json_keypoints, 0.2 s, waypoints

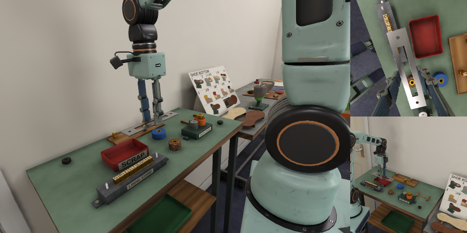R 391 -85 151, 0 -1 -100, 96 -27 0, 41. Base. Camera 92 330 343, 44 -82 -36, -89 -45 -5
{"arm": {"points": [391.5, -84.1, 271.0, 361.9, -76.6, 151.0, 420.8, -93.0, 151.0]}, "base": [0.0, 0.0, 0.000]}

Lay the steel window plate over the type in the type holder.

{"arm": {"points": [390.8, -36.5, 258.0, 365.8, -29.4, 138.0, 415.8, -42.9, 138.0]}, "base": [-0.1, 0.2, 0.000]}
